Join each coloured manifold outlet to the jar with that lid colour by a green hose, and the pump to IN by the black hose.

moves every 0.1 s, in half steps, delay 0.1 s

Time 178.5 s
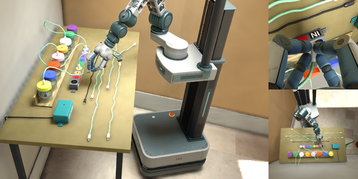C538 R455733597446581478432442455017t500484655i513500654m500520656r483500655e530633649

R425520514548472526500t500501500i499500500m500493497r506500498
R423528512546476522500
R441536509531484516500
R464536505m500492497r506500497
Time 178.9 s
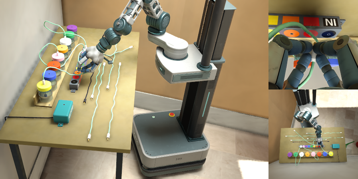C538 R440738600435576493452453426016t500485655i512500654m500520656r483500656e522638639

R484524503502498504500i499500500
Rt500501500
Rr506500497
Rr507500497
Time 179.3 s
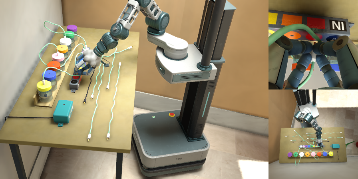C538 R437742600434575494455454424015t500485655i511500654m500520656r483500656e518642635

Rm500491497
hold
Ri499500500
Rt500501500
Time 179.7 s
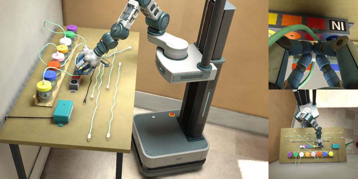C538 R437742601434575494455454424015t500486655i511500654m500519657r483500656e518642636

Rm500491496
Ri499500499r508500497
hold
hold
Rt500501500i499500500m500490496
